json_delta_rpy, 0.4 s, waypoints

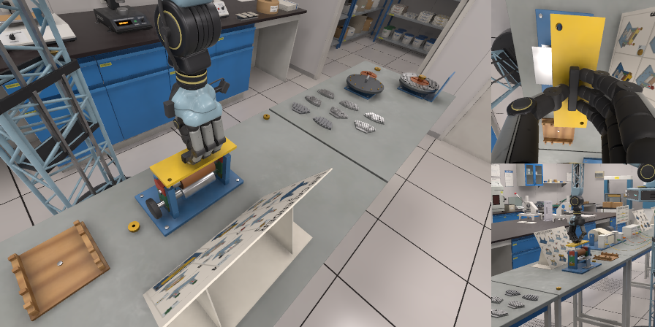R 524 -145 216, -1 0 -100, 84 -54 -1, 10, tips 0 -17 175, 30 17 178, 0 16 178, -30 16 178. Camera 700 -562 626, -8 70 -71, 97 20 9

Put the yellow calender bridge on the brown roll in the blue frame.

{"arm": {"position": {"x": -8.1, "y": 6.4, "z": -0.8}, "rotation": {"roll": -0.8, "pitch": -1.1, "yaw": -0.4}, "grip": 0.00, "thumb": {"thumb_x": 0.0, "thumb_y": 22.3, "thumb_z": -10.7}, "index": {"index_x": 0.0, "index_y": -13.0, "index_z": -4.0}, "middle": {"middle_x": 0.0, "middle_y": -13.1, "middle_z": -5.1}, "ring": {"ring_x": 0.0, "ring_y": -12.2, "ring_z": -5.0}}}
